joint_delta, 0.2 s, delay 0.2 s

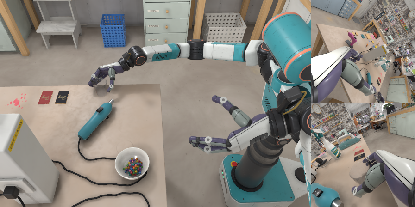R joints 80 34 -57 68 62 -34 76, 825 -143 906, 38 80 -47, 90 -43 -1, 83, tips 15 -2 122, 21 96 121, 3 96 123, -12 97 120, -28 95 102. L joints 92 75 -20 127 78 -91 142, 470 300 1223, 75 -64 -17, -55 -74 40, 93, tips 15 10 122, 21 -103 119, 4 -105 123, -13 -106 119, -28 -101 98. Torso joints 230. Camera 597 637 1673, -2 -66 -75, -100 3 0

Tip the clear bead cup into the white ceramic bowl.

R506533503526525487492499t500500499i500500500m500500500r500500500l500500500 L503498500499500497500500 T499
